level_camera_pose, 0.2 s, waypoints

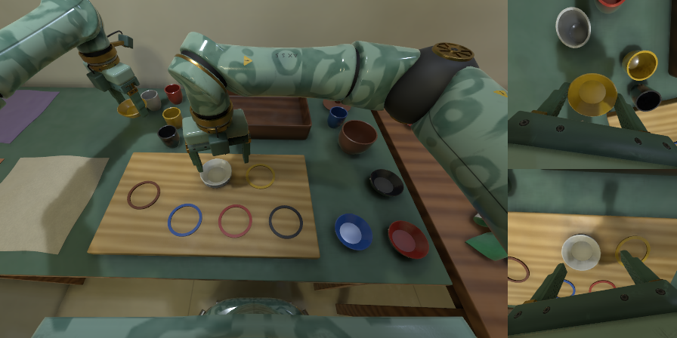R -70 358 261, -1 100 -1, 97 1 24, 94. L -338 355 448, 0 100 1, 86 1 -50, 76. Base. Head 0 56. Camera 438, 0 83 56, 100 0 0
R483589315499600499597501524094 L416589362500600501586501450076 B500500500 E500500

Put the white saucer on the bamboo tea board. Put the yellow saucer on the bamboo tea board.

R495589315499600499598501521094 L422583359500600500586500450072
